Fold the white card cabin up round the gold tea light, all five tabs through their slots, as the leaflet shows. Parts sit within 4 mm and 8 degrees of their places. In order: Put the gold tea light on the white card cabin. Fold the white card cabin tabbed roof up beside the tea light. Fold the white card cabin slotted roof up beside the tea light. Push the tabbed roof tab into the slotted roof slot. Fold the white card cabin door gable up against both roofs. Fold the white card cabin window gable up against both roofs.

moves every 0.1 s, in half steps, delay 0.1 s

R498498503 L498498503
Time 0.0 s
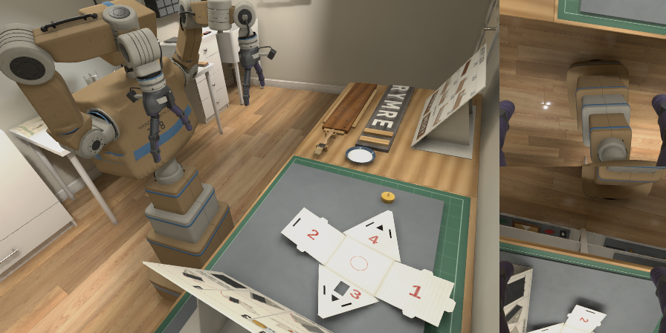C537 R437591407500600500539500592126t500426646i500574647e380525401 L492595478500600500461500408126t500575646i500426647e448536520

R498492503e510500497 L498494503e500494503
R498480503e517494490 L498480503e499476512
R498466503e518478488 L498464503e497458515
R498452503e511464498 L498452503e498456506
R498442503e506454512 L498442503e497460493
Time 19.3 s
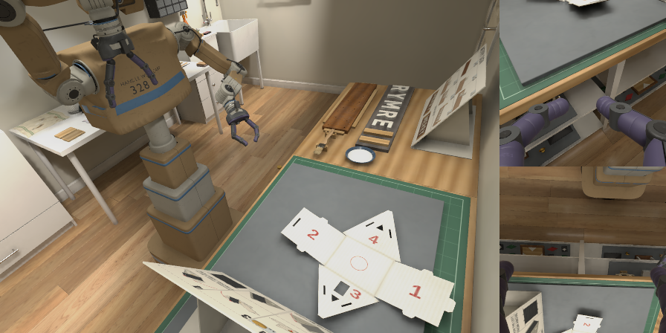C537 R408565439500600500554500584126t500426646i500574647e353501440 L478645481536553423410500457025t500521646i500479646e464617593

B474500500
B483500500
hold
hold
hold
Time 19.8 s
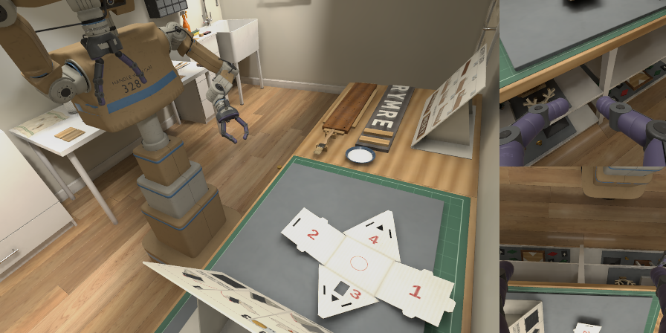C537 R401565443500600500554500584126t500426646i500574647e346501445 L471645485536553423410500457025t500521646i500479646e458617597

hold
hold
hold
hold
hold
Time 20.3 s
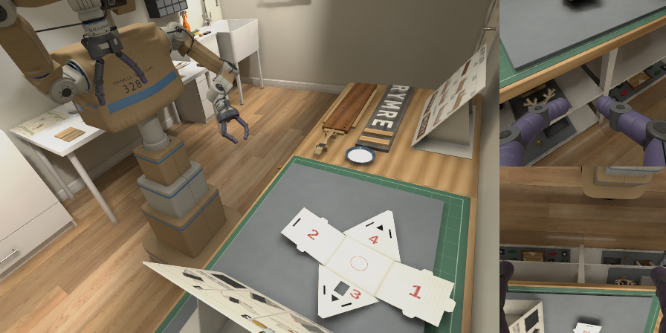C537 R401565443500600500554500584126t500426646i500574647e346501444 L471645485536553423410500457025t500521646i500479646e458617597

L502508521503496502500t500507500i500493500
L508520545507494505500t500519500i500481500
L511530564509490509500t500521500i500479500
L516536575510488510500
L516544585515486510500
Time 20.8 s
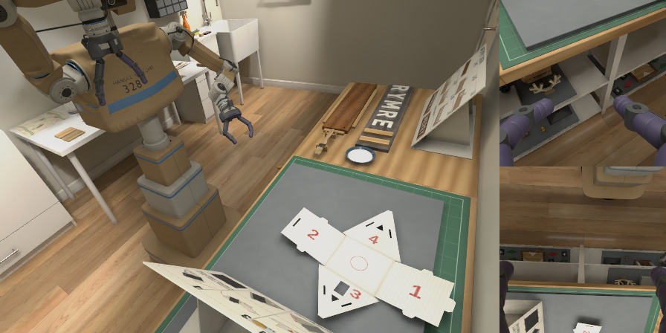C537 R401565443500600500554500584126t500426646i500574647e346501444 L474651497538560429413498451065t500542646i500460647e457617606

L517546590516486512500
L518546589515484513500e477502553
L518548592514484512500e462514549
L515546589515486510500e457518543
L517546590516484512500e456518538
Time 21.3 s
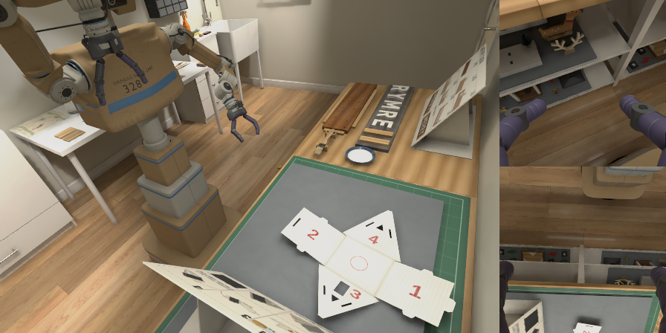C537 R401565443500600500554500584126t500426646i500574647e346501445 L479664522539573443420496440070t500544646i500457646e449618621

L519546587516484512500e455516529
L519546587516484512500e455516525
L518546589516484512500e456518520
L516546588515484510500e456520513
L518546589515484510500e457520506
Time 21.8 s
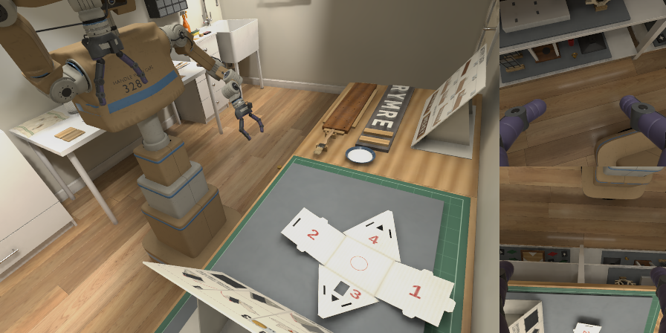C537 R401565443500600500554500584126t500426646i500574647e346501444 L485677546537583459430497429070t500544646i500457646e437622628

L518546589515484513500e463516503
L517544586514486512500e473514500
L516540578513488509500e486506502
L513534565513488506500
L512524553511490505500
